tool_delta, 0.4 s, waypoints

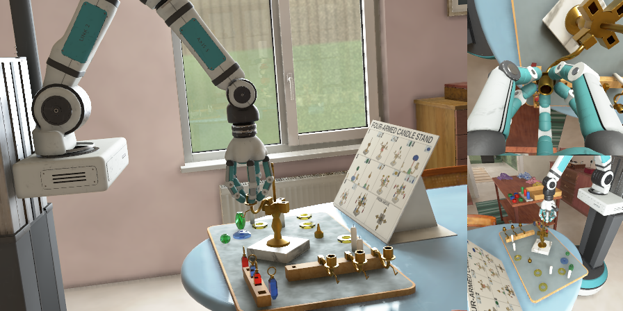R 9 345 1394, 0 100 1, 72 1 -70, 27, tips 0 -22 146, 21 -7 147, 13 18 146, -13 17 146, -20 -7 146. Base. Camera 543, -2 17 99, 100 9 0

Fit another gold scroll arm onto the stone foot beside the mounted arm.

R500500494500500500505t500497501i503499500m501502500r499503500l497499501 B500500500
